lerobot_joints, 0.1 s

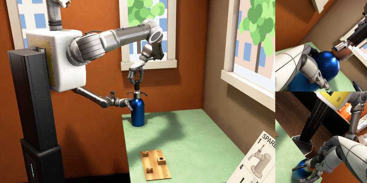R joints 98 24 -125 61 -18 77 44, 586 -5 1078, 0 0 -100, -94 34 0, 31, tips 14 26 134, 26 72 135, 7 73 135, -11 43 71. L joints 29 33 -71 81 47 18 79, 589 -4 894, -8 -98 -17, -100 8 0, 89, tips 10 4 134, 24 -101 135, 6 -102 135, -11 -102 131. Torso joints 884. Base. Camera -555 -1196 1564, 66 68 -32, 71 -70 -3
{"right_j1.pos": 98.3, "right_j2.pos": 23.6, "right_j3.pos": -125.5, "right_j4.pos": 60.8, "right_j5.pos": -17.6, "right_j6.pos": 77.2, "right_j7.pos": 44.3, "right_grip.pos": 29, "right_thumb_x.pos": 14.4, "right_thumb_y.pos": 25.6, "right_thumb_z.pos": 134.5, "right_index_x.pos": 26.0, "right_index_y.pos": 71.8, "right_index_z.pos": 135.4, "right_middle_x.pos": 7.2, "right_middle_y.pos": 72.8, "right_middle_z.pos": 135.3, "right_ring_x.pos": -10.7, "right_ring_y.pos": 43.4, "right_ring_z.pos": 71.1, "left_j1.pos": 29.1, "left_j2.pos": 32.7, "left_j3.pos": -71.4, "left_j4.pos": 81.4, "left_j5.pos": 47.2, "left_j6.pos": 18.4, "left_j7.pos": 79.1, "left_grip.pos": 86, "left_thumb_x.pos": 9.6, "left_thumb_y.pos": 4.2, "left_thumb_z.pos": 134.5, "left_index_x.pos": 24.4, "left_index_y.pos": -100.7, "left_index_z.pos": 135.3, "left_middle_x.pos": 6.3, "left_middle_y.pos": -101.6, "left_middle_z.pos": 135.5, "left_ring_x.pos": -11.2, "left_ring_y.pos": -102.4, "left_ring_z.pos": 131.4, "t1.pos": 884.4, "forward.pos": 0.0, "left.pos": 0.0, "turn_left.pos": 0.0}

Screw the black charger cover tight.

{"right_j1.pos": 98.3, "right_j2.pos": 23.6, "right_j3.pos": -125.5, "right_j4.pos": 60.9, "right_j5.pos": -17.5, "right_j6.pos": 77.2, "right_j7.pos": 44.3, "right_grip.pos": 21, "right_thumb_x.pos": 14.9, "right_thumb_y.pos": 37.1, "right_thumb_z.pos": 131.4, "right_index_x.pos": 24.9, "right_index_y.pos": 71.1, "right_index_z.pos": 134.4, "right_middle_x.pos": 6.1, "right_middle_y.pos": 71.0, "right_middle_z.pos": 133.8, "right_ring_x.pos": -10.7, "right_ring_y.pos": 43.5, "right_ring_z.pos": 68.1, "left_j1.pos": 29.0, "left_j2.pos": 32.6, "left_j3.pos": -71.6, "left_j4.pos": 81.2, "left_j5.pos": 47.2, "left_j6.pos": 18.4, "left_j7.pos": 79.1, "left_grip.pos": 71, "left_thumb_x.pos": 13.1, "left_thumb_y.pos": -29.3, "left_thumb_z.pos": 136.4, "left_index_x.pos": 21.8, "left_index_y.pos": -78.4, "left_index_z.pos": 134.8, "left_middle_x.pos": 5.6, "left_middle_y.pos": -90.3, "left_middle_z.pos": 134.9, "left_ring_x.pos": -11.3, "left_ring_y.pos": -96.9, "left_ring_z.pos": 132.0, "t1.pos": 884.2, "forward.pos": 0.0, "left.pos": -0.1, "turn_left.pos": 0.0}
